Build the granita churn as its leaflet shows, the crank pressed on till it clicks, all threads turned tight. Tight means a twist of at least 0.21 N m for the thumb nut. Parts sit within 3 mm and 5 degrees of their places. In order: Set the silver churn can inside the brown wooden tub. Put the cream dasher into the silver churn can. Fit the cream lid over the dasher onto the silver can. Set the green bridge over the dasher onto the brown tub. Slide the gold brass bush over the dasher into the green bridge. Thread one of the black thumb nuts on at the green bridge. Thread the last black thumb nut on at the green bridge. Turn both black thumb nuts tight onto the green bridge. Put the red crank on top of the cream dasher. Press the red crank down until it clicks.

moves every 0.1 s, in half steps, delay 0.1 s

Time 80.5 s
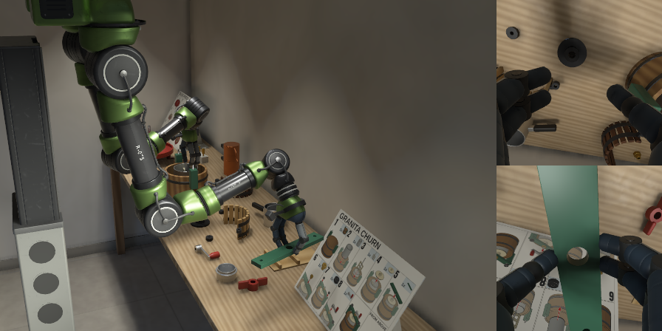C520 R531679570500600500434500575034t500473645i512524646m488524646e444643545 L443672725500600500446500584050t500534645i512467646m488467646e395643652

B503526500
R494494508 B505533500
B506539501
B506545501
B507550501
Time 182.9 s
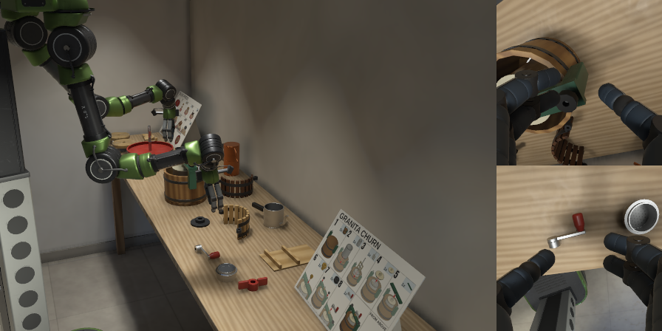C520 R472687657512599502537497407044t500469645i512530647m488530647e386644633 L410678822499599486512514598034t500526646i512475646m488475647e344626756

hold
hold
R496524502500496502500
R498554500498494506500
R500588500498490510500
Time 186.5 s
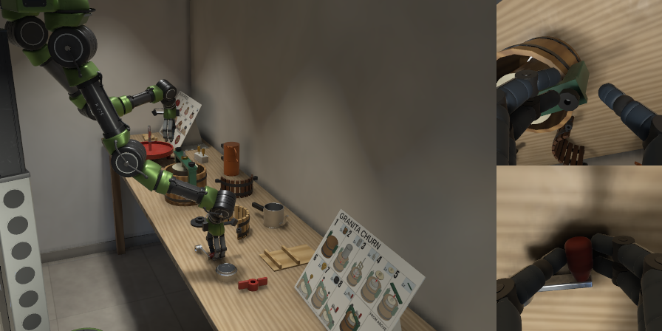C520 R473736657500600500549500413021t500481646i512519647m488518647e406638635 L411678822499599486512514598034t500526646i512475646m488475647e344626755

Rt500527486i500481491m500481491
Rt500528485i500479490m500479490
Ri500478490m500477490
Ri500477490
Rt500526487
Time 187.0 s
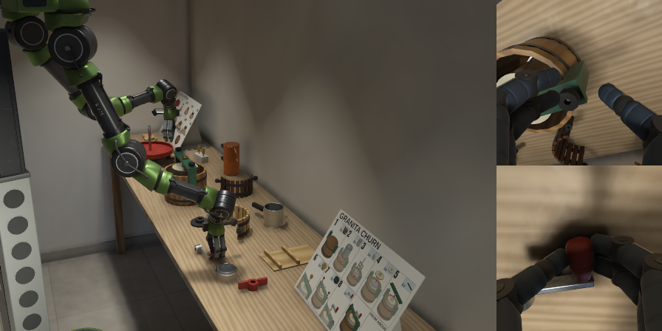C520 R473736657500600500549500413017t500484644i512518646m488518646e406638635 L411678822499599486512514598034t500526646i512475646m488475647e344626755

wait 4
R498496498
hold
hold
hold
R498468500498496500500 L512486488502508498500t500504500i500496501m500496500
R498436502496492496500 L526474476504516498500t500512500i500488501m500487500
R502400508490480490500 L544458459506526496500t500512500i500488500
R502382512482466482500 L553448449508534496500
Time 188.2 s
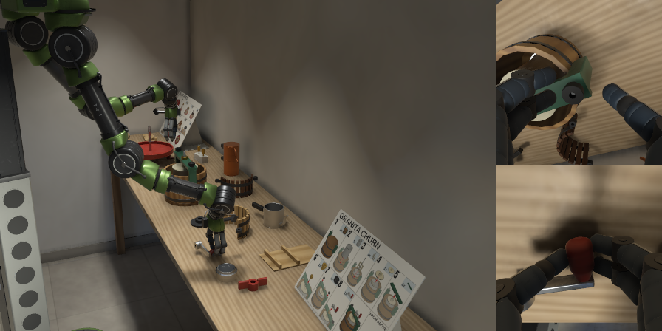C520 R473730657501600499551499414017t500484644i512518646m488518646e403639635 L413676820499599487517513598047t500533646i512469647m488469647e344626755

R502380520474450472500 L559440441508538496500
R498386528466440466500 L563438439510540496500
R496398536462432462500 L563436437510540496500
R495408542460430462500 L563436435510540496500
R493420546460428462500 L559436435510540496500
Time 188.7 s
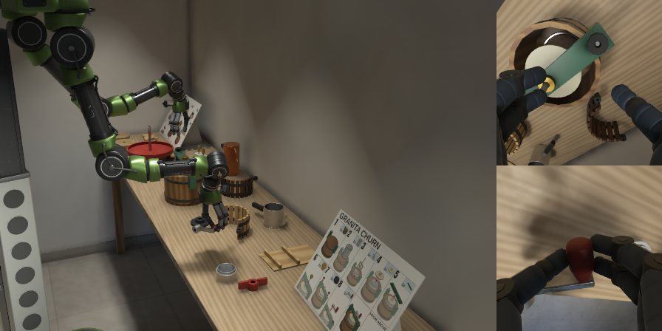C520 R474708661524596484575471441017t500484644i512518646m488518646e391642637 L426664809499600494542506591059t500539646i512462646m488463647e348626750

R493428550460428464500 L557440437508538496500
R491438554460426466500 L547448447508532496500
R489446558458426471500 L535458458506524498500
R487456560456426473500 L522474474504516498500
R487462562454426477500 L510486486
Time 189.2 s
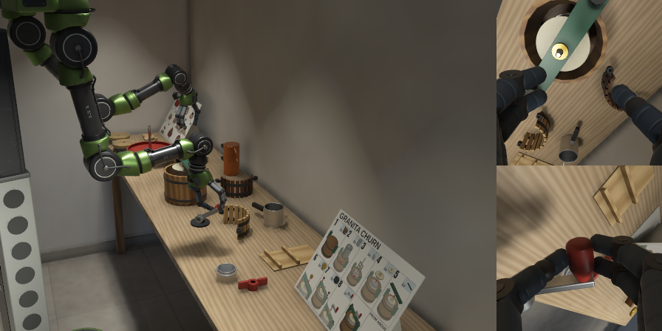C520 R473695671555581479582443494017t500484644i512518646m488518646e382644639 L436654798500600500561500579059t500539646i512462646m488463647e352625746

R485468562452426479500
R483474562448426483500t500525488m500476490
R483478560444428485500
R483480558442432489500
R481482558438434491500
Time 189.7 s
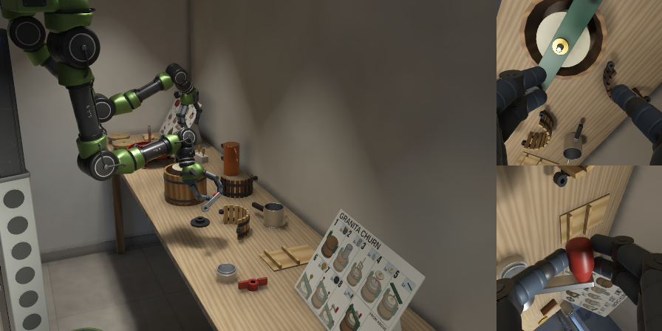C520 R471689684574566487561442553017t500484644i512518646m488518646e379644640 L437653797500600500563500577059t500539646i512462646m488463647e353625745

R479484558436436491500
R479486558434438491500
R479486558432440493500
R477486558430442493500
R477486558428444495500
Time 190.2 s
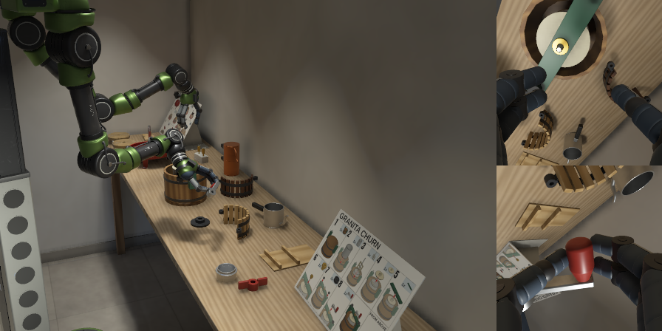C520 R468686696582557494526473593017t500484644i512518646m488518646e378644643 L437653797500600500563500577059t500539646i512462646m488463647e353625745

R475486560428444493500
R475484560428446495500
R473482562426446493500
R473480564426448493500
R471480564424450493500
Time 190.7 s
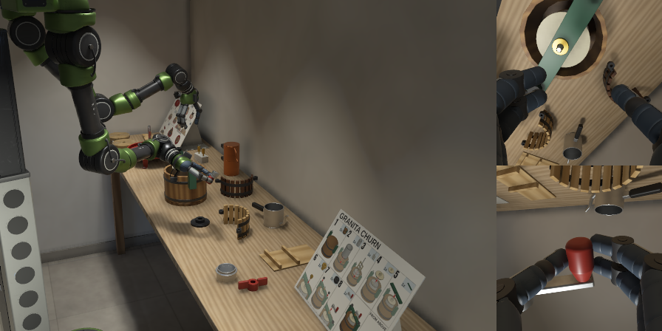C520 R463683708585552498488522597017t500484644i512518646m488518646e378643648 L437653797500600500563500577059t500539646i512462646m488463647e353625745

R471480566424450493500
R471480566424452493500
R471480566422452491500
R471478564422454491500
R469478562420456489500
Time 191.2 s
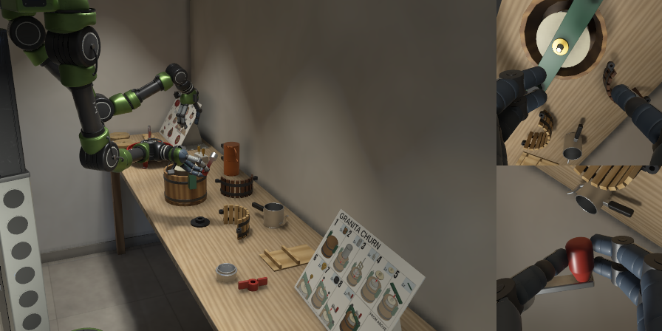C520 R458679722588548501462567564017t500484644i512518646m488518646e377642652 L437653797500600500563500577059t500539646i512462646m488463647e353625745

R469478562420458487500
R469480562420460487500
R469478564420460485500
R471480564420462483500
R469480564420462481500
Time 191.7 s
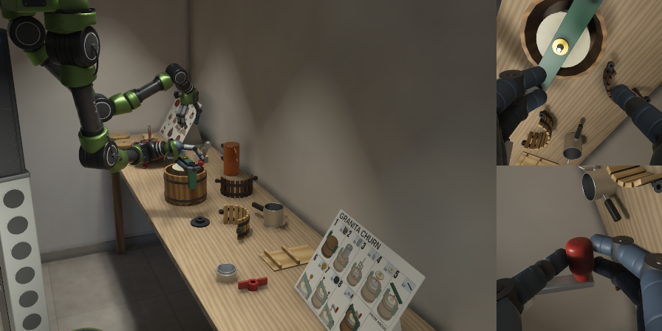C520 R452675735591541501459591506017t500484644i512518646m488518646e376642655 L437653797500600500563500577059t500539646i512462646m488463647e353625745

R469482564420464479500
R469482564420464479500
R469484566420464477500
R469484566420464475500
R469486566420464471500
